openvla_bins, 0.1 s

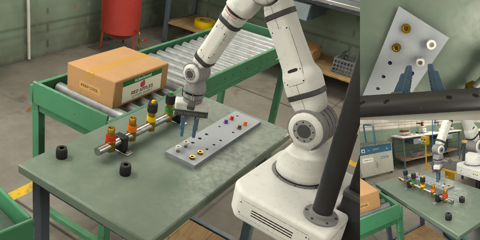R 27 44 1694, -12 89 45, -99 -12 -4, 30. Base. Camera 866, 12 -89 -45

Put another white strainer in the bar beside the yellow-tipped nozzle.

128 128 128 128 128 128 69 128 128 128
